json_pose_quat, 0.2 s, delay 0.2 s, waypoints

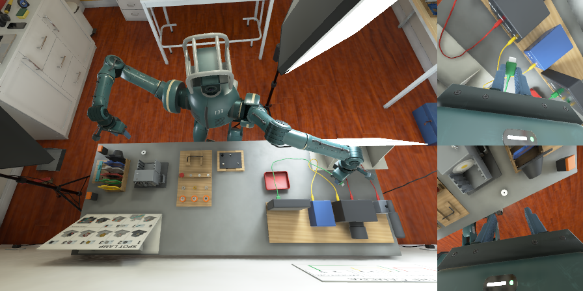R 340 -396 238, 0 0 -100, 0 -100 0, 60. L 311 683 197, 18 23 -96, 77 -64 -1, 20. Base. Camera 641 228 1143, -36 -13 -92, -24 97 -4
{"right": {"position": [0.340, -0.396, 0.238], "rotation": [0.001, 1.000, 0.000, -0.001], "gripper": 0.060}, "left": {"position": [0.311, 0.683, 0.197], "rotation": [0.066, -0.895, -0.421, -0.132], "gripper": 0.020}, "base": [0.000, 0.000, 0.000]}

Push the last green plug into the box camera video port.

{"right": {"position": [0.340, -0.396, 0.237], "rotation": [0.000, 1.000, 0.000, 0.000]}, "left": {"position": [0.314, 0.756, 0.167], "rotation": [0.034, -0.967, -0.209, -0.142], "gripper": 0.000}}
